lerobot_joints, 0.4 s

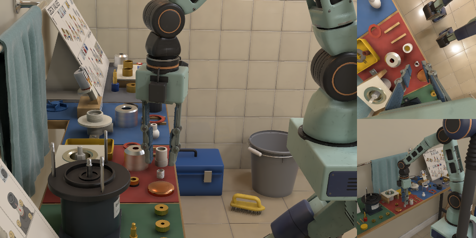R joints 1 15 14 119 -5 47 -59, 419 83 55, 0 0 -100, -97 25 0, 36. Torso joints 218. Base. Camera 466 1103 521, -7 -93 -36, -100 7 3
{"j1.pos": 0.7, "j2.pos": 14.5, "j3.pos": 14.4, "j4.pos": 119.4, "j5.pos": -5.0, "j6.pos": 46.8, "j7.pos": -58.7, "grip.pos": 26, "t1.pos": 217.8, "forward.pos": 0.0, "left.pos": 0.0, "turn_left.pos": 0.0}

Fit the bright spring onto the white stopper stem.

{"j1.pos": 0.6, "j2.pos": 15.0, "j3.pos": 14.3, "j4.pos": 119.6, "j5.pos": -5.2, "j6.pos": 45.9, "j7.pos": -58.4, "grip.pos": 26, "t1.pos": 217.7, "forward.pos": 0.0, "left.pos": 0.0, "turn_left.pos": 0.0}
